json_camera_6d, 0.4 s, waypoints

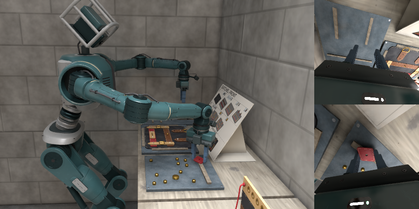R 179 226 1126, -1 96 27, 85 15 -51, 41. L 158 -30 1640, -2 96 26, 6 26 -96, 48. Base. Camera 539, 2 -96 -27
{"right": {"position": [0.179, 0.226, 1.126], "rotation": [0.534, -0.225, 0.815, 0.845, 0.154, -0.512], "gripper": 0.041}, "left": {"position": [0.158, -0.030, 1.640], "rotation": [0.998, 0.001, 0.059, 0.056, 0.265, -0.963], "gripper": 0.048}, "base": [0.000, 0.000, 0.000]}

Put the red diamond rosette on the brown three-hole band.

{"right": {"position": [0.169, 0.188, 1.147], "rotation": [0.534, -0.225, 0.815, 0.845, 0.154, -0.512], "gripper": 0.031}, "left": {"position": [0.158, -0.030, 1.640], "rotation": [0.998, 0.005, 0.061, 0.057, 0.265, -0.963], "gripper": 0.048}, "base": [0.000, 0.000, 0.000]}
